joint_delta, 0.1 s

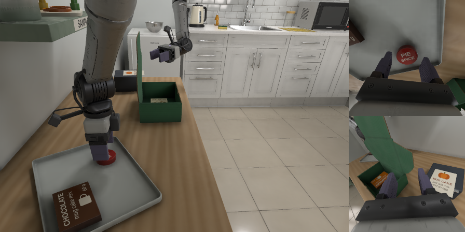R joints 26 38 -125 77 -112 -65 -29, 195 -160 169, 53 84 -14, 85 -53 0, 50. L joints -4 46 -57 76 32 -38 58, 184 383 47, 0 0 -100, 31 -95 0, 66. Torso joints 695. Base. Camera -95 818 402, 18 -87 -47, -98 -22 3

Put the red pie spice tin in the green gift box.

L510475494450509521479500 B500500500
